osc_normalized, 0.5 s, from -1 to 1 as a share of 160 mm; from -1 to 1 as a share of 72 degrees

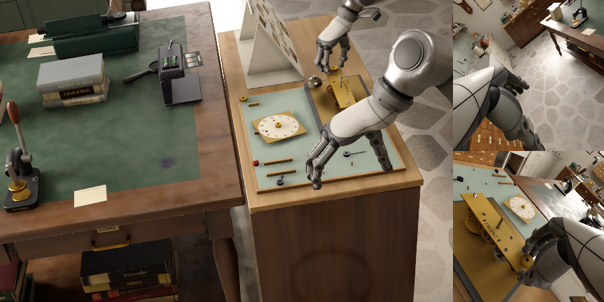R 469 -650 98, -1 -1 -100, 92 38 -1, 35, tips 14 25 134, 26 76 136, 7 77 135, -11 43 71. L 633 236 435, 0 0 -100, -100 0 0, 104, tips 9 10 133, 25 -112 135, 6 -113 135, -11 -113 131. Base. Camera 837 1111 1172, 0 -80 -60, -99 10 -13

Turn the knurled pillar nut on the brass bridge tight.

[0.006, 0.000, -0.001, 0.003, -0.002, 0.695, 0.33, 0.000, 0.000, 0.000, -0.007, 0.001, 0.001, 0.000, 0.000, 0.000, 0.000, 0.000, 0.000, 0.003, 0.000, -0.001, 0.000, 0.000, 0.000, -1.00, 0.000, 0.000, 0.000, 0.000, 0.000, 0.000, 0.000, 0.000, 0.000, 0.000, 0.000, 0.000, 0.000, 0.000, 0.000]
